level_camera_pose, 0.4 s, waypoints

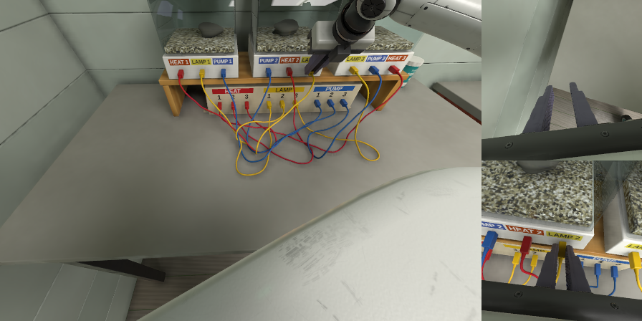R 220 237 555, -4 75 66, 100 0 5, 13. L -495 200 59, -17 93 33, 89 0 45, 30. Base. Head -27 51. Camera 416, 0 78 63, 100 0 0
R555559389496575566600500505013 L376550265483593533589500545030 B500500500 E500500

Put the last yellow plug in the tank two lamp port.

R555559388497576565600500505027 L376550265483593534589500545030
